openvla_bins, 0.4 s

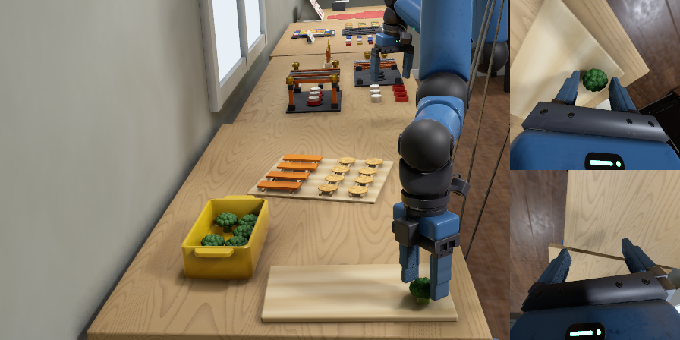R 396 -277 1912, 0 91 43, -94 14 -30, 94. L 263 173 1015, 8 94 34, 48 26 -84, 55. Base. Camera 568, -7 -94 -33

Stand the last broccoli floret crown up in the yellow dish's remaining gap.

128 128 128 128 128 128 255 128 128 128 128 128 128 125 128 128 128
